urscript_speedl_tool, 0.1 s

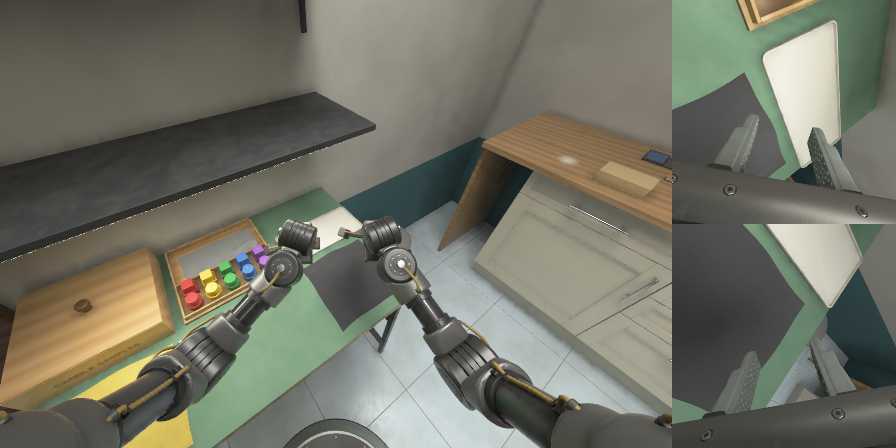R 100 610 499, -2 84 54, -3 -54 84, 52. L -90 610 491, -2 84 54, -2 -54 84, 52. Base. Head 0 46. Camera 1514, 0 72 70, 100 0 0

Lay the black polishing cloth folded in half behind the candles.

speedl(in_tool([-0.025, -0.010, 0.029, 0.27, 0.08, -0.26]), a=5) # right
rq_move(133) # right
speedl(in_tool([-0.027, -0.046, 0.000, 0.22, 0.15, -0.22]), a=5) # left
rq_move(133) # left
set_base([0.000, 0.000, 0.00])
set_head([0.00, 0.00])
